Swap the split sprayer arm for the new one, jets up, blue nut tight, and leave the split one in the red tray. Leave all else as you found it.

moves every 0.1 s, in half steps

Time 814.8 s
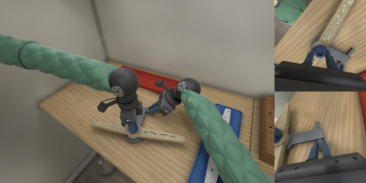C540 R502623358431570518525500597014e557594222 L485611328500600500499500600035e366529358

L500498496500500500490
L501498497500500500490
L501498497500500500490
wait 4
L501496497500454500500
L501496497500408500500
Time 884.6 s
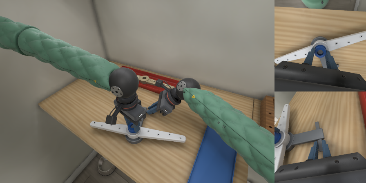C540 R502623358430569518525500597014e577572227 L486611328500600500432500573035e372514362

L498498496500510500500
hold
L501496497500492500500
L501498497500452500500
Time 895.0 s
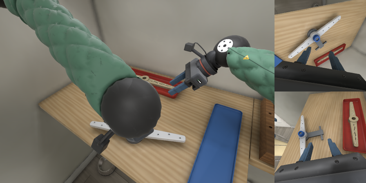C540 R525585352430569518525500597050e594554219 L489582315487582556453446569060e407491361

L497498499502500499500
hold
R495496498
hold
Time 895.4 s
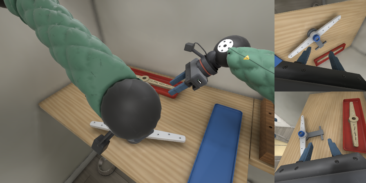C540 R525585351430569518525500597050e594554219 L489582315488582556452445569060e407491360

hold
R496498500
hold
hold
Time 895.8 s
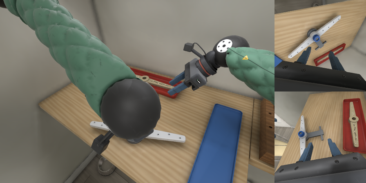C540 R524585352430569518525500597050e594555219 L489582315488582556452445569060e407491361

hold
hold
hold
R497496499
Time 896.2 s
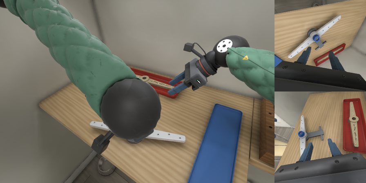C540 R524585352430569518525500597050e594555219 L489582315488582556452445569060e407491361

hold
hold
hold
hold
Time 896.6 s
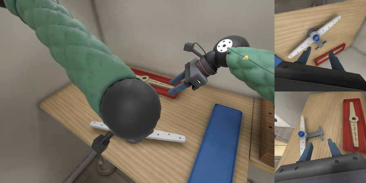C540 R524585352430569518525500597050e594554219 L489582315488582556452445569060e407491361

done
